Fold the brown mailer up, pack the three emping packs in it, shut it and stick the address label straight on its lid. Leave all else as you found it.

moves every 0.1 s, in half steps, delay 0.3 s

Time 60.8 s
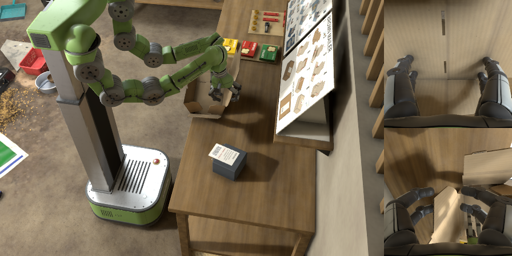C550 R529830573521598496405521524045t518469631i518530631m482531631r482469630e448798555 L522869644506600498518500598126t518575646i518425646m482426647r482574646e442818639

Li500517505
hold
hold
R464500526501500504500t500503500i500499500m500499500r500501500
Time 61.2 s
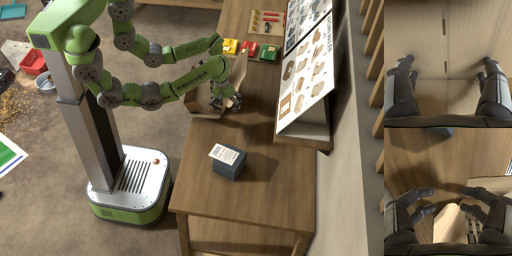C550 R529832559519598497405519524045t518469631i518530631m482531631r482469630e447800550 L522869644506600498518501598126t518575646i518426646m482426647r482574646e442818640

R429502552501498507500t500506500i500495500m500495500r500506500
R411502566501496510500t500506500r500510500 Li500518505
R412502567501494510500t500504500i500495500m500495500r500505500 Lt498488503
R412504567501494510500t500502500i500495500m500495500r500505500e444492515 Le489510499
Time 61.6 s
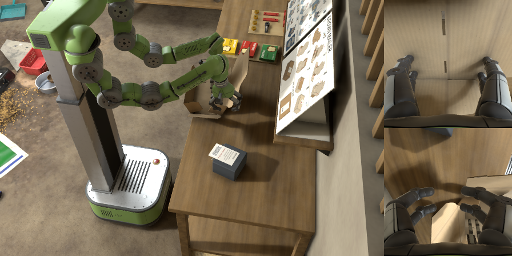C550 R527832561518598497405519524045t518470631i518530631m482531631r482469630e446800550 L522869644506600498518500598126t519575646i518425646m482426647r482574646e442818640

R414506566501496510500t500502500i500495500m500495500 Lt498488504i500519506
R418508567502496511500
R425514569501496513500t500503500
R441528572501496513500t500502499i500495498m500495498r500505498
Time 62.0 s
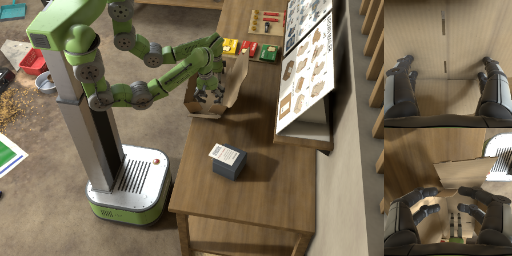C550 R509832574513599498403513521033t518476631i518525631m482525631r482477630e434802554 L522869644506600498518500598126t518575646i518425646m482426647r482574646e442819639

R457544573502496511500t500501500i500499500m500499500r500501500
R476560575502494511500t500501499i500496499m500496499r500504499 Lt499487504i500520506
R490568573502494509500t500502500i500499501m500498501r500501501
R498568561501496507500t500504500i500496501m500496501r500504501
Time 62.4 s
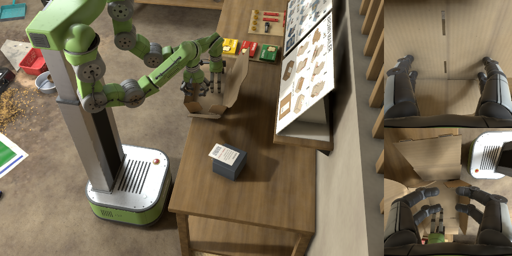C550 R493835588507600499402507518026t518479631i518520630m482521630r482479630e426802557 L522869644507600498518500598126t518575646i518425646m482426647r482574646e443819640

R499560544501498504500t500504501i500496501m500496501r500504501
R499552525t500504500i500495500m500495500r500504500
R500544508503500500500t500504500i500495500m500495500r500505500 Li500521506
R500540500t500504500i500495500m500495500r500505500
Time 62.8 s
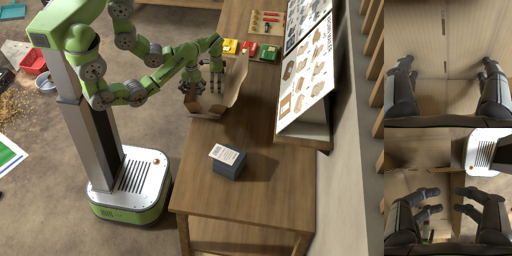C550 R489847601500600499401501515022t518480630i518518630m482518630r482482630e428808563 L522869644507600498518500598126t518575646i518425646m482426647r482574646e442819639

R501538499t500504500i500495500m500495500r500505500
R500540500t500504500i500495500m500495500r500505500
R500534500t500504500i500495500m500495500r500505500 Li500522506
R499522501t500504500i500495500m500495500r500505500
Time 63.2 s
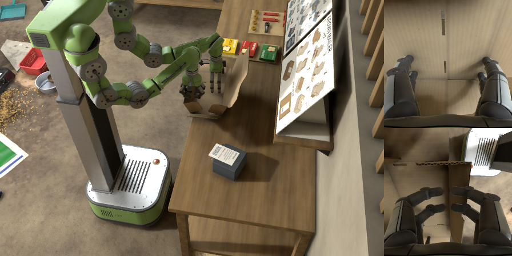C550 R489858606499600500401499515010t518486630i518512631m482512631r482488630e428811564 L522869644507600498518500598126t518575646i518425646m482426647r482574646e442819639

R500510500t500504500i500497500
Rt500505500
R500502500t500500499 L494518500i500522507
Rt500502498i500495497m500495497r500505497 L496494504500500500500i500523507
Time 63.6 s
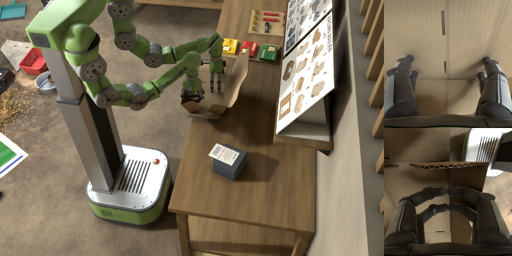C550 R489864606498600500401498515000t518490631i518506631m482507631r482493631e427814563 L522869644507600498518500598126t518575646i518425646m482426647r482574646e442819639

Rr500506497 L499464511499498499500
R493500504500502497500 L502448536496506498500
R481498506500506497500i500496498 L503446561492520497500t501505499i500494498
R475498508500508497500r500504497 L502456587487534498500t501510497i500483495
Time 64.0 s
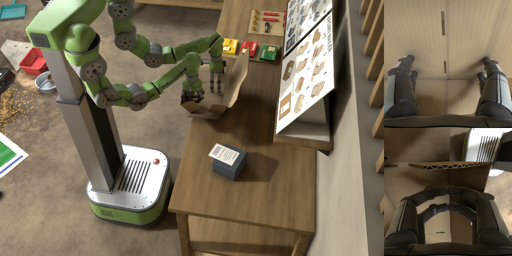C550 R489865606499600500401499515000t518492631i518505631m482506632r482493632e427814563 L522868644506600498518501598125t518572648i518430649m482426647r482574646e443819640

R477498507499510496500 L503464599486542499500t501510497i500481494
R486500505i500497498m500496498 L501474595486548496500
Rt500502499r500504498 L500484578485552492500
Rm500497498 L494500551484556488500
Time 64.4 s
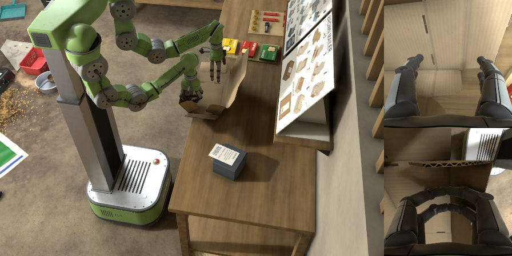C550 R487865607500600500402500518000t518492631i518504631m482506631r482494631e425815563 L523859656506599491530506595113t518568649i518439651m482426647r482574646e446815644

L487510528483560483500
L484518515481562479500
Rr500503498 L482518513483564478500
Rt500501499 L485518513483564478500
